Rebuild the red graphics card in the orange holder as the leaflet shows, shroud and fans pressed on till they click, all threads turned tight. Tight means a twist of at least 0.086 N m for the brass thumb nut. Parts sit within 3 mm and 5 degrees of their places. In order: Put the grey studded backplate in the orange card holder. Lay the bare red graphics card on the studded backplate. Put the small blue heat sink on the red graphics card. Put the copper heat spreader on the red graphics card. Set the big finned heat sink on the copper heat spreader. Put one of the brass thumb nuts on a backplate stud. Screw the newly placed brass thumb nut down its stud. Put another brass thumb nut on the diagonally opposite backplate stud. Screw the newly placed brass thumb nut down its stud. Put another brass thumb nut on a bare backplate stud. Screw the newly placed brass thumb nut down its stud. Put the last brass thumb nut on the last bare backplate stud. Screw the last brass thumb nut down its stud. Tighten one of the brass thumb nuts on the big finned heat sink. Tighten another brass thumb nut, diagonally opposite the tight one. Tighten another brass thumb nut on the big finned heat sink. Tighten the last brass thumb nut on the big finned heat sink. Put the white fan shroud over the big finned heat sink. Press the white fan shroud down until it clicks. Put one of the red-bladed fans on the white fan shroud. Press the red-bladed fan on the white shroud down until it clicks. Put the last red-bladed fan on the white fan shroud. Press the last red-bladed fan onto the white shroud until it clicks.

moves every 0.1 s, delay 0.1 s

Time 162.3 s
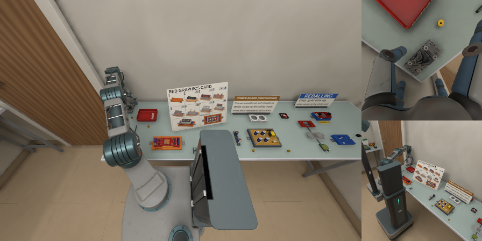C552 R392672429500600500400500501115t500438663i631500631m500571664r419500662e417599362 E410552

Rr504500501
Rr504500501
Rr504500501
Rr504500501
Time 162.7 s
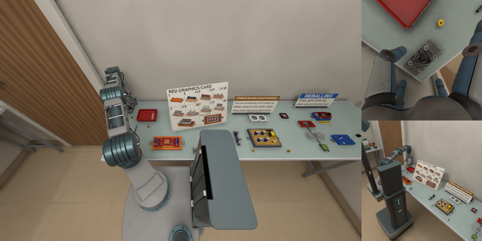C552 R391672429500600500400500501115t500438663i631500631m500571664r424500663e417599362 E410552

Rr504500501
Rr504500501
Rr504500501
R500502500t500507498i498500502m500497500r514500502
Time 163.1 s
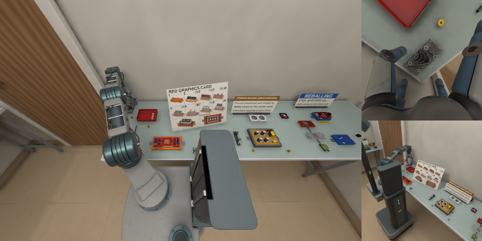C552 R391672429500600500400500501115t500438663i631500631m500571664r428500664e417599362 E410552

R501508498r514500502
R501515497t500507498i498500502m500497500r514500501
R501520497t500508497i497500503m500497499r514500500
R501521498t500508497m500497500r514500500
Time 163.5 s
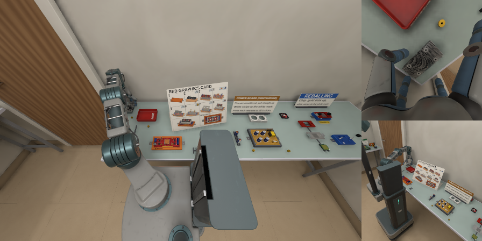C552 R392676428500600500400500501104t500446661i628500633m500568664r442500666e417599362 E410552

R501518499t500507497i498500502m500496499r514500499
R500517497m500495499r512500499
Rr506500500
Rm500495500
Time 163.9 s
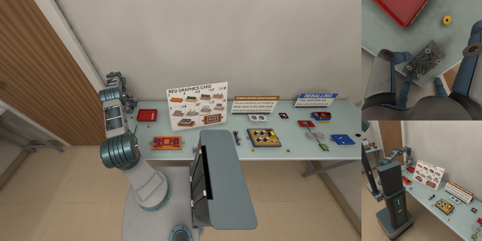C552 R391679430499600504400499502090t500454658i627500635m500563663r452500665e416600362 E410552

Rm500495499
Rm500495499
Rm500496499
R501511494m500495499r502500500
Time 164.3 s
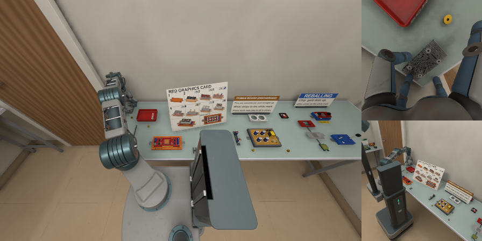C552 R391679430499600505400499502084t500455658i627500635m500557662r452500665e415599361 E410552

R501505494m500495499
R501499495
R500493496m500496499
R500489497m500496499
